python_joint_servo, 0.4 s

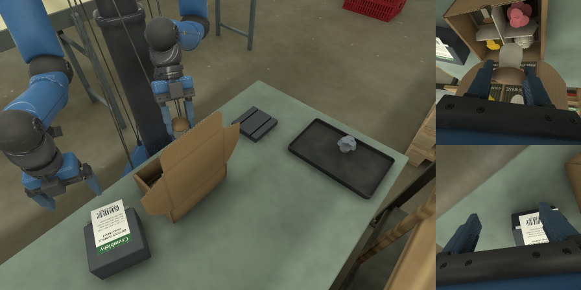R joints 3 13 99 0 -111 -3, 504 -236 941, 0 0 -100, 0 100 0, 94. L joints -32 -8 127 -13 -88 29, 440 51 997, 53 -7 -84, 2 100 -8, 47. Torso joints 765. Base. Camera 907 -26 1476, -60 23 -77, 38 93 -2
right.servo_j([0.048, 0.219, 1.726, -0.001, -1.945, -0.048])
right.gripper.move(0.094)
left.servo_j([-0.554, -0.139, 2.212, -0.221, -1.543, 0.505])
left.gripper.move(0.047)
torso.move(0.765)
base.move(0.000, 0.000, 0.000)

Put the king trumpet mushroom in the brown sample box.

right.servo_j([0.047, 0.218, 1.727, -0.001, -1.945, -0.047])
left.servo_j([-0.800, 0.022, 1.996, -0.411, -1.576, 0.708])
left.gripper.move(0.045)
